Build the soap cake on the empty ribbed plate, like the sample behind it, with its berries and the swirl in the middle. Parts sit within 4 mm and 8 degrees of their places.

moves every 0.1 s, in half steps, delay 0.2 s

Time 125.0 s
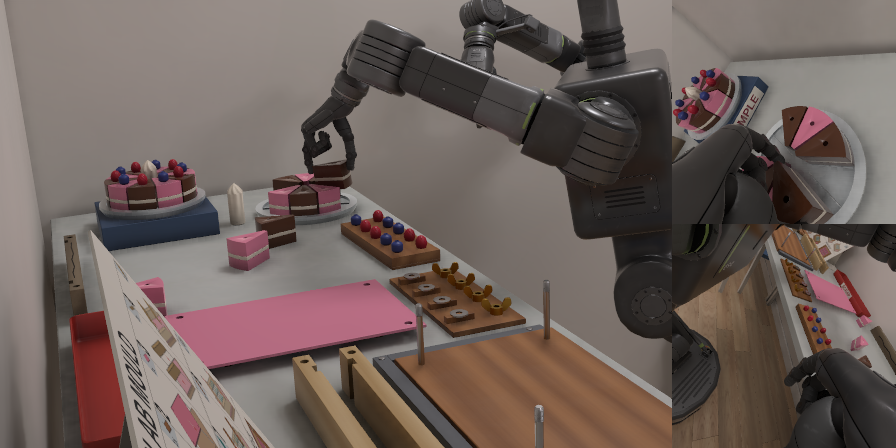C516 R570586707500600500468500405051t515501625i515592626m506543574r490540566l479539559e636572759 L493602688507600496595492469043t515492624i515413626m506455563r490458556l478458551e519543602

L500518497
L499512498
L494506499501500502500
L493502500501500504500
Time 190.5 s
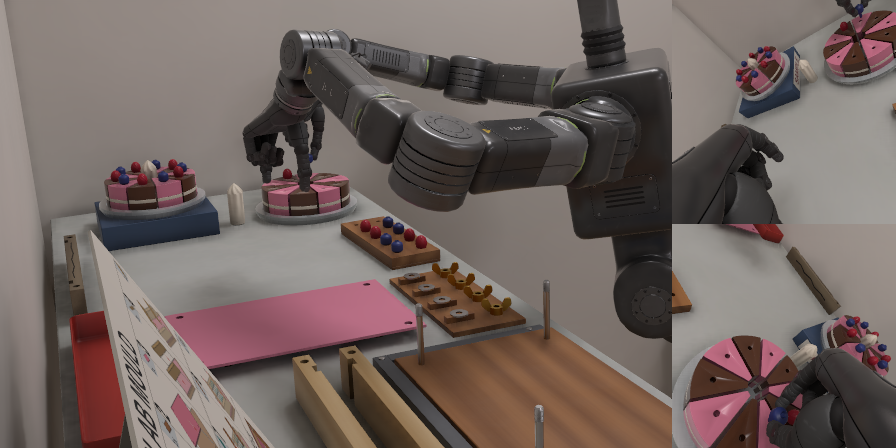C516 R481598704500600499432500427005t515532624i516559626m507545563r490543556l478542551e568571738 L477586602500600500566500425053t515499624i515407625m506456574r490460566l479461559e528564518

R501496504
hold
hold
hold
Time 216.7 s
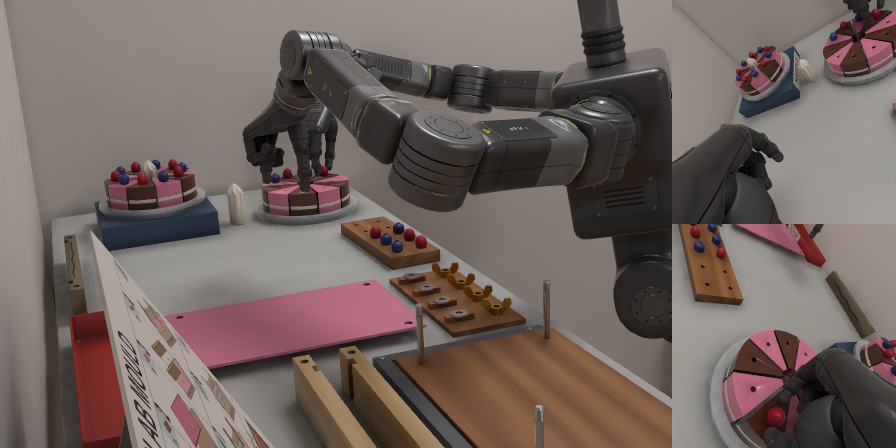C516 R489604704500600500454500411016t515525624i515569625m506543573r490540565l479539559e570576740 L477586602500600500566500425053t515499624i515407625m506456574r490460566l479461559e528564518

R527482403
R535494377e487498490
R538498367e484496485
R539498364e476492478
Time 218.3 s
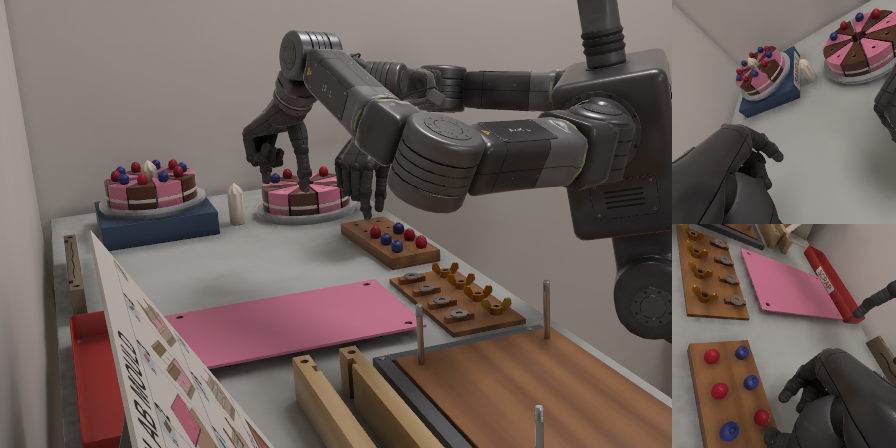C516 R511607624500600500454500411016t515525624i515569625m507543574r490540566l479539560e552572717 L477586601500600500566500425053t515499624i515407625m506456574r490460566l479461559e528564519

R501498502
hold
hold
R501506502
R504516502
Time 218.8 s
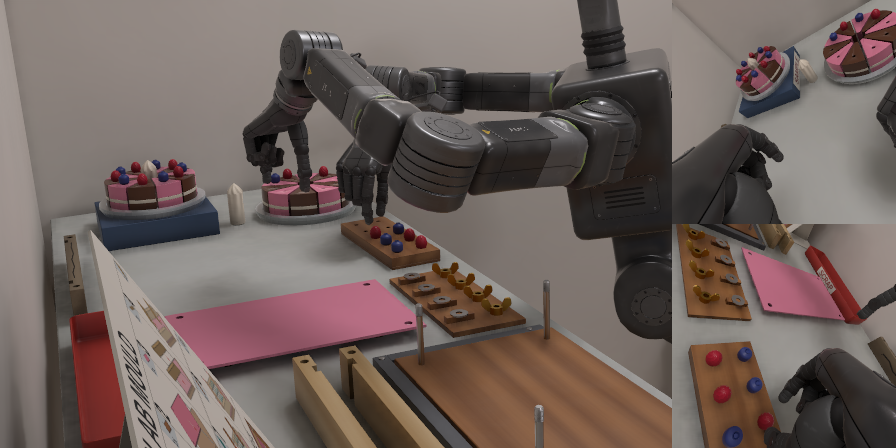C516 R511608623500600500454500411016t515525624i515569625m507543574r490540566l479539560e552573716 L477586601500600500566500425053t515499624i515407625m506456574r490460566l479461559e528564519

R504526502
R504528502
R501524502
R501518502
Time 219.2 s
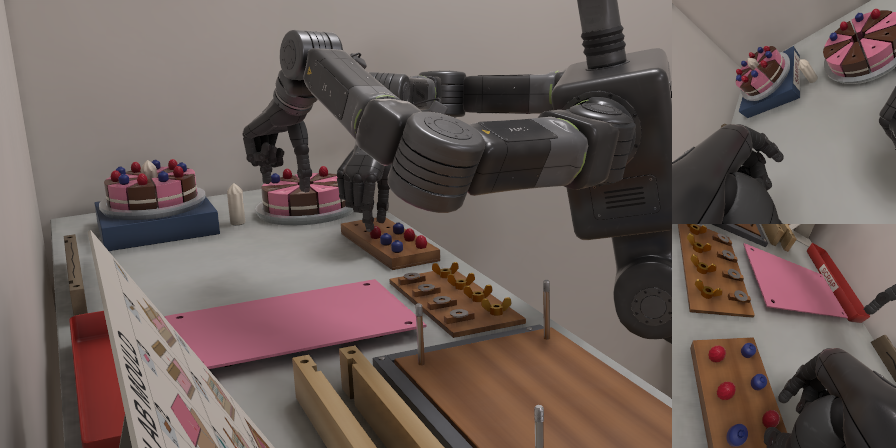C516 R511611623500600500454500411016t515525624i515569625m507543574r490540566l479539560e552574717 L477586601500600500566500425053t515499624i515407625m506456574r490460566l479461559e528564518

hold
hold
hold
Rt500504500i500494500
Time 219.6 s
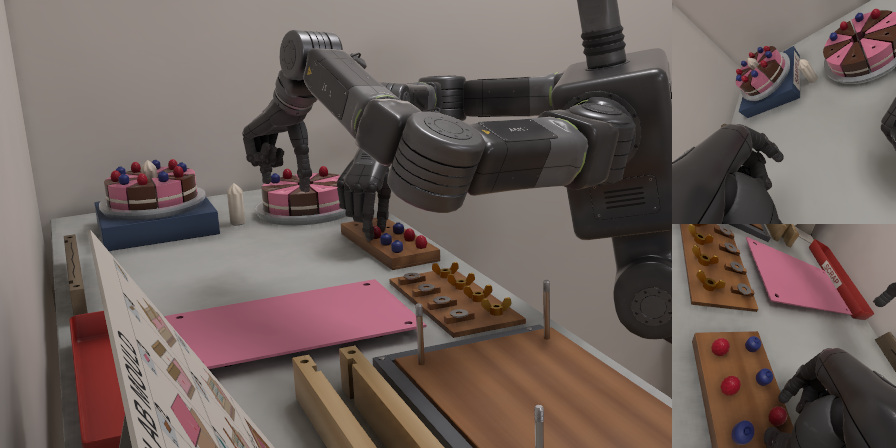C516 R511615624500600500454500411016t515525624i515569625m507543574r490540566l479539560e552577717 L477586601500600500566500425053t515499624i515407625m506456574r490460566l479461559e528564518

hold
Ri500494500
Rt500503501i501494500
Rt500503500i501494500
Rt500504500i501494500
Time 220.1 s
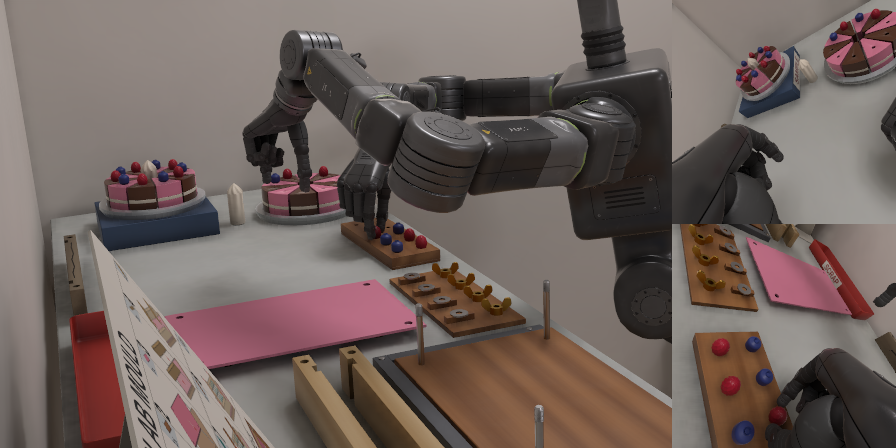C516 R511615624500600500454500411009t515529624i515563626m507543574r490540566l479539560e552577717 L477586601500600500566500425053t515499624i515407625m506456574r490460566l479461559e528564518

Rt500501499i500498499
Rt501506499i501494498m500500499r500500499l500500499
Rt501510497i501490496m500500497r500500497l500500497
Rt501513497i502489496
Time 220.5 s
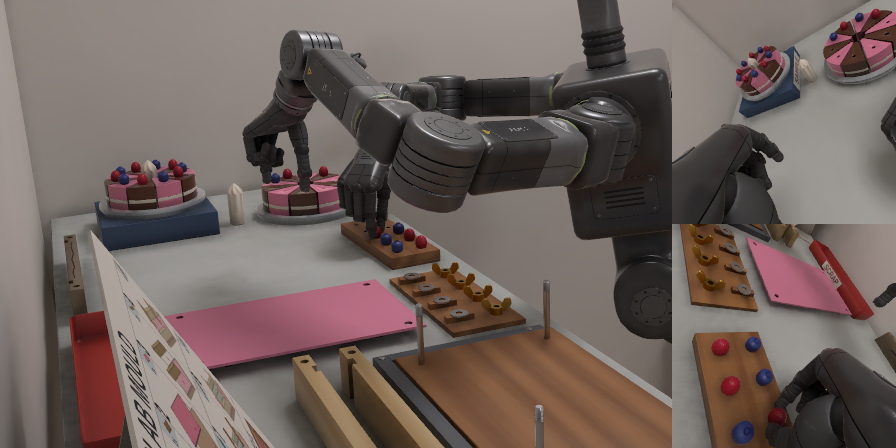C516 R511615624500600500454500411007t515529624i516559626m507543574r490540566l479539560e552577717 L477586601500600500566500425053t515499624i515407625m506456574r490460566l479461559e528564518

Ri502489496m500500497r500500497
Rm500500497r500500497l501501498
Rm500500497l501501498
Rm500500497r500500497l501501498
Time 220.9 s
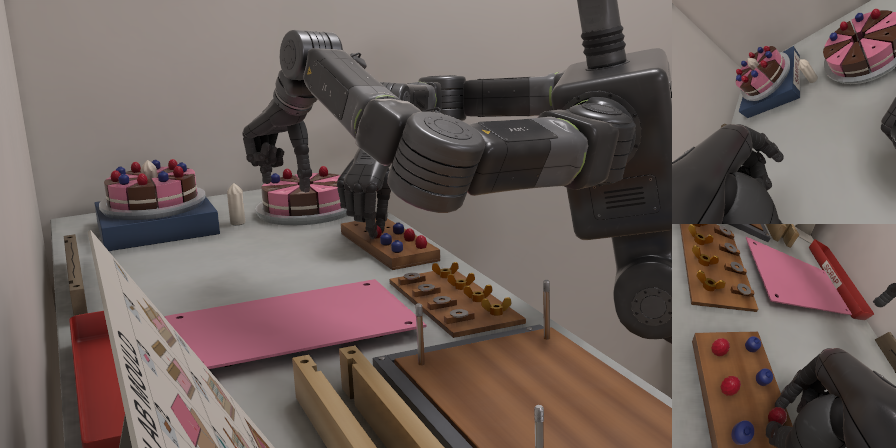C516 R511615624500600500454500411005t515531624i516558625m507544571r490540563l479540557e552577717 L477586601500600500566500425053t515499624i515407625m506456574r490460566l479461559e528564518

Rm500500497r500500497l500500498
R503496500
R503486500m500500497r500501497l500500498
R501470504
R488440521500502500500m500500497l500501498
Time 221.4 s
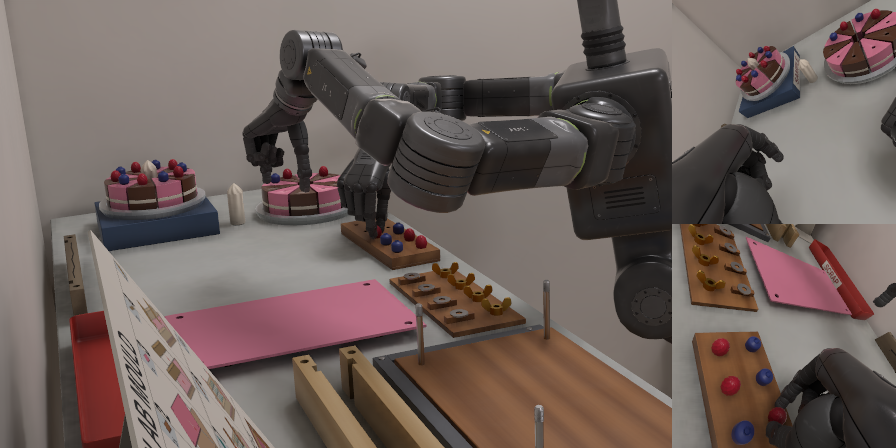C516 R511615624500600500454500411005t515531624i516558625m507544567r490540559l479540554e552577717 L477586601500600500566500425053t515499624i515407625m506456574r490460566l479461559e528564519

R472418543500506500500
R449420575500510500500m500501498r499501499
R432442600500512500500e521476532
R419470620500514500500e523490535
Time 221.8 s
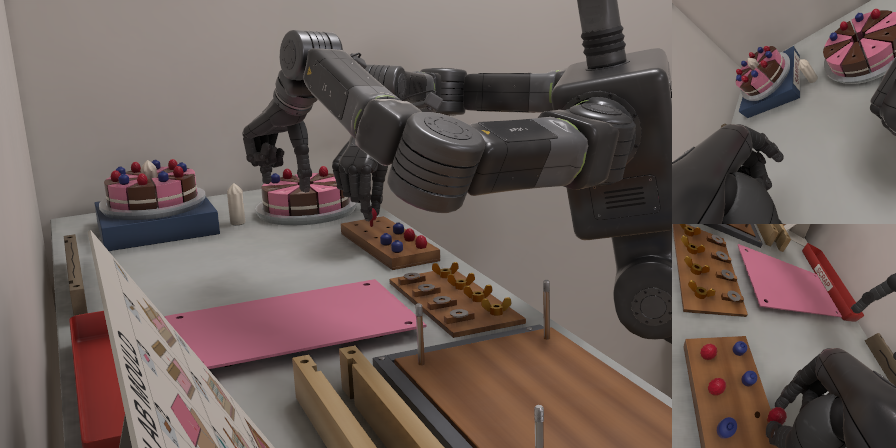C516 R509605627500600500453500412005t515531624i516558625m507544564r490541557l478541552e552572718 L477586601500600500566500425053t515499624i515407625m506456574r490460566l479461559e528564518

R416488622500514500500r500502499e519500529
R415498623500514500500e511508519
R415498623500514500500e503504508
R415498623501514502500
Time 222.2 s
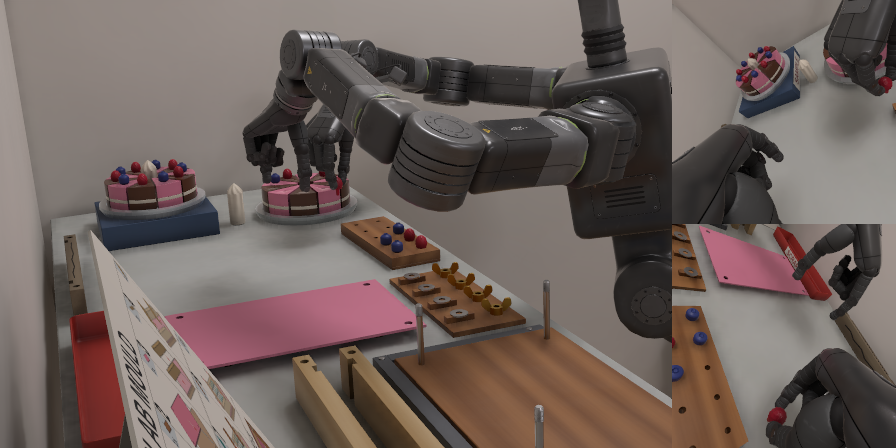C516 R494598648500600500445500416006t515531624i516558625m507545563r490542556l478541551e556570724 L477586602500600500566500425053t515499624i515407625m506456574r490460566l479461559e528564518

R418498621501514502500
R423498614501514502500
R429498605500512500500
R450498574501510502500
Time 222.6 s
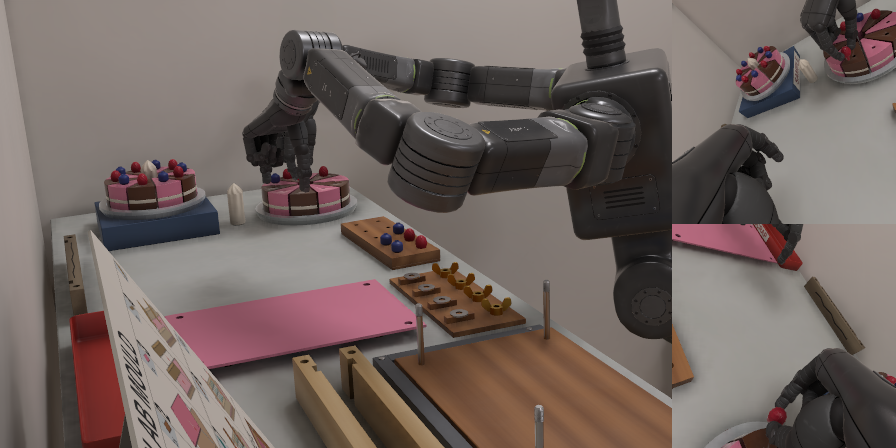C516 R477598671500600500438500422006t515531624i516558625m507545563r490543556l478541551e557570724 L477586601500600500566500425053t515499624i515407625m506456574r490460566l479461559e528564518

R472498543501506502500
R490496517
hold
hold
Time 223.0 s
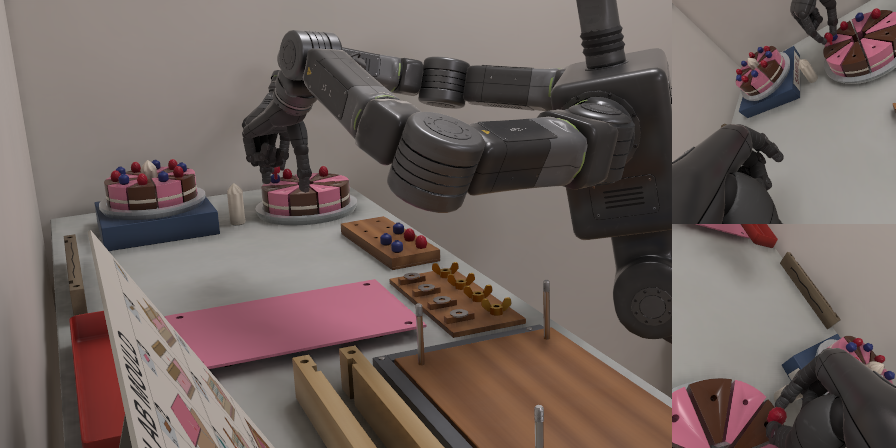C516 R466598686500600500433500426006t515531624i516558625m507545563r490543556l478541551e554569720 L476586601500600500566500425053t515499624i515407625m506456574r490460566l479461559e528564518

hold
R500506497
R498514497
R499520496
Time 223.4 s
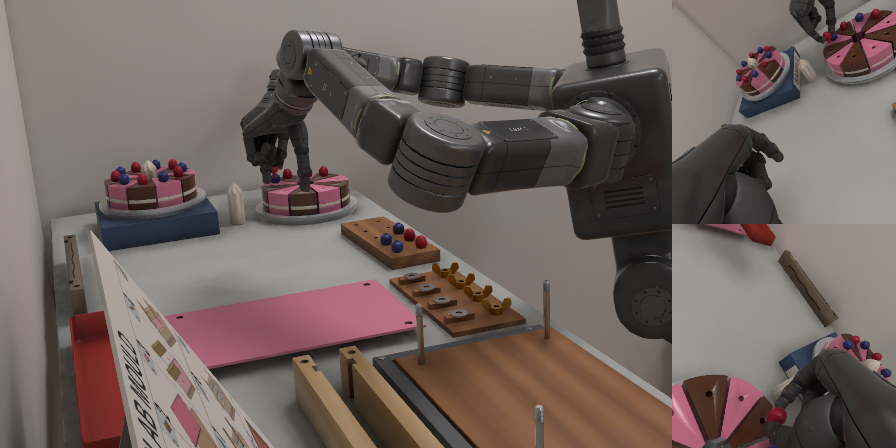C516 R465598687500600500432500426006t515531624i516558625m507545563r490543556l478541551e553569719 L477586601500600500566500425053t515499624i515407625m506456574r490460566l479461559e528564518

R502516499
R503514500
R502510503
R504508502
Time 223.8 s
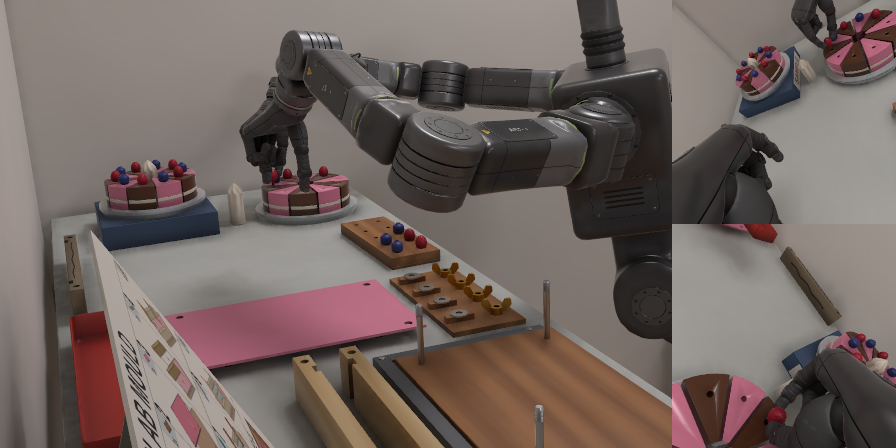C516 R465602686500600500432500426006t515531624i516558625m507545563r490543556l478541551e553571719 L477586601500600500566500425053t515499624i515407625m506456574r490460566l479461559e528564518

R503506500
R503504500
hold
Rt502512497
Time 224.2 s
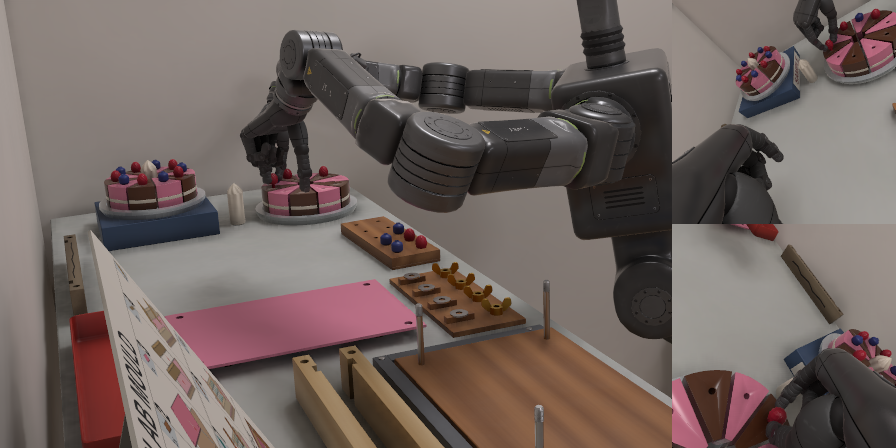C516 R465603686500600500432500426006t515531624i516558625m507545563r490543556l478541551e553572719 L477586601500600500566500425053t515499624i515407625m506456574r490460566l479461559e528564518

hold
hold
R503502500
R503506500e500498500
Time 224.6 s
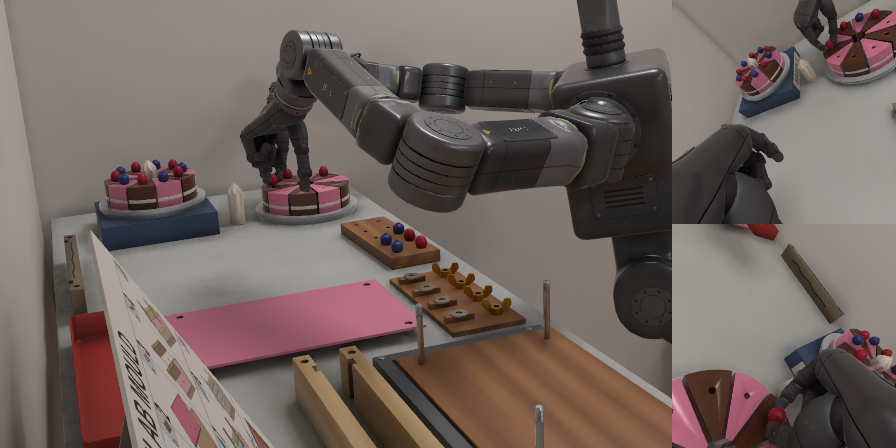C516 R465604686500600500432500426006t516531624i516558625m507545563r490543556l478541551e553572719 L477586601500600500566500425053t515499624i515407625m506456574r490460566l479461559e528564518

R503508500
R504504502t501509498i501492498
Rt500503499i500497499
Rt500499500i500501500
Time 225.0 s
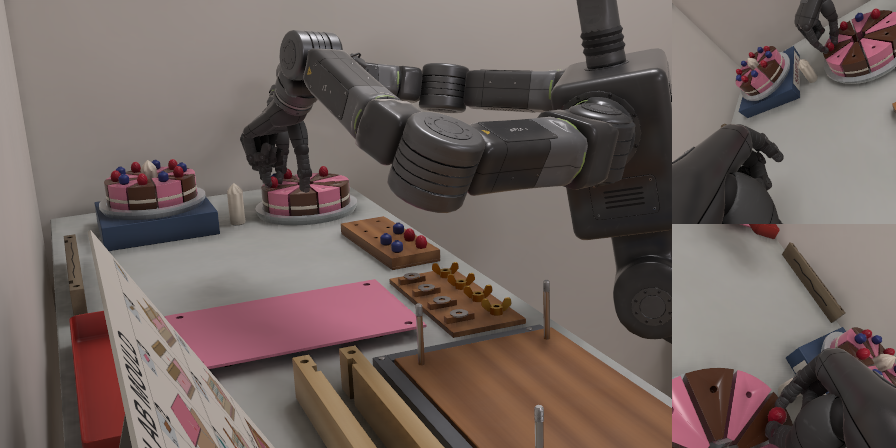C516 R465605686500600500433500426006t516531624i516559625m507545563r490543556l478541551e553572719 L477586601500600500566500425053t515499624i515407625m506456574r490460566l479461559e528564518

Rt500498500
Rt500498500i500502500
Rt500498500i500502500
Rt500495500i499507500m500500502r500499501l500499501
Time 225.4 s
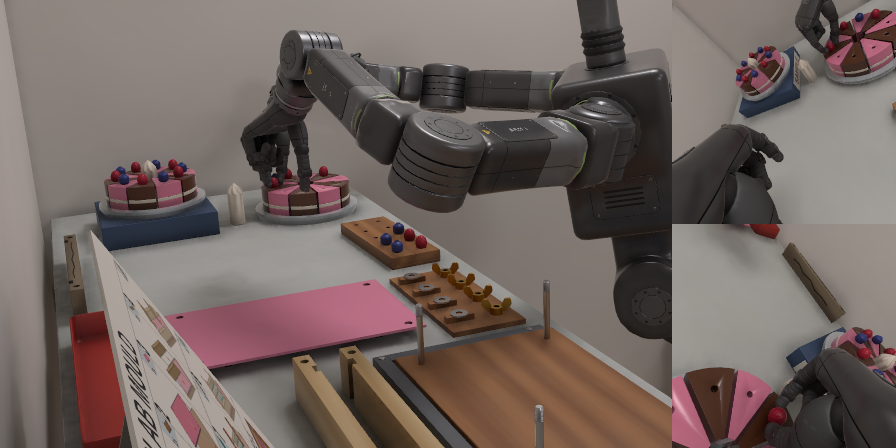C516 R465605686500600500433500426008t515529625i516560626m507545563r490543556l478541551e554572720 L477586601500600500566500425053t515499624i515407625m506456574r490460566l479461559e528564518

R503498500i499508500r500499502l500499504
Rt500497500m500499507r500498506l500499503
Rm500499504r500499504l501499506
Rm499499507r500499507
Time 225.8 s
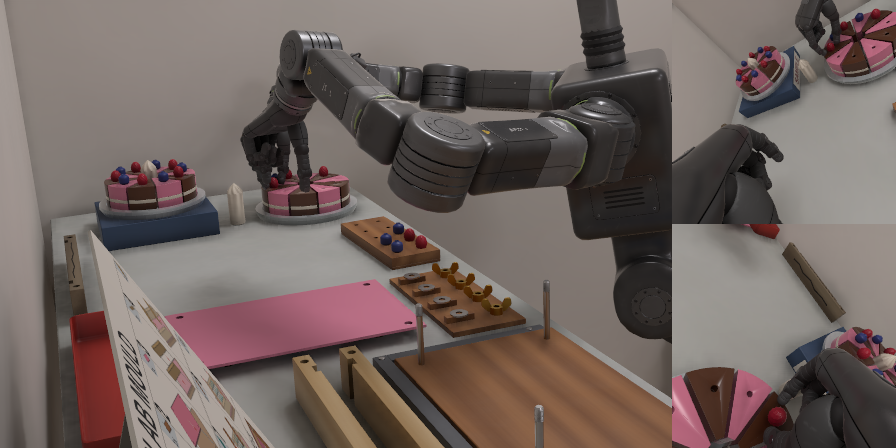C516 R465605686500600500432500426016t515525625i515567626m507545565r490542557l478540553e554572720 L477586601500600500566500425053t515499624i515407625m506456574r490460566l479461559e528564518

Rm499500505l501499504
Rm500500505r500499504l500500502
Rl500500501
hold
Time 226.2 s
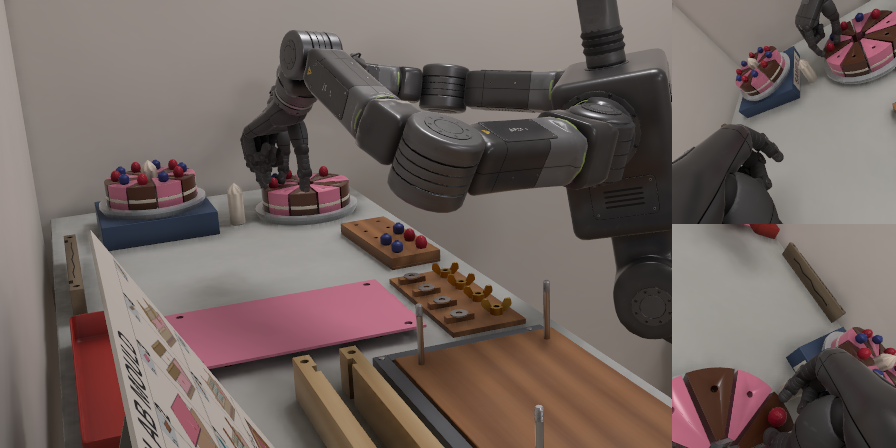C516 R465605686500600500432500426017t515524625i515570626m506543572r490541564l479539559e554572720 L477586601500600500566500425053t515499624i515407625m506456574r490460566l479461559e528564518

Rr500500501
R503496500
R504486499
R509474496
R526466478500496500500
R547466455500494500500
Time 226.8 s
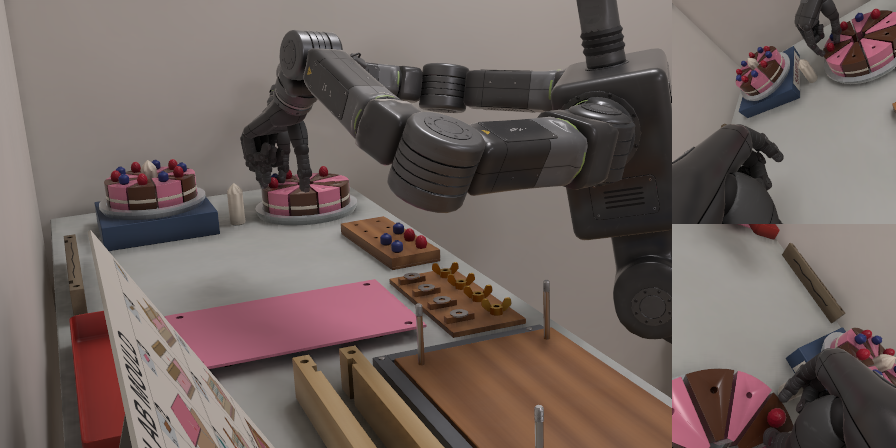C516 R465604686500600500432500426017t515524625i515570626m507543574r490540566l479539559e553572720 L477586601500600500566500425053t515499624i515407625m506456574r490460566l479461559e528564518

R574476425500490500500
R593488404500488500500e529502539
R605496393500486500500
R608498390499486498500
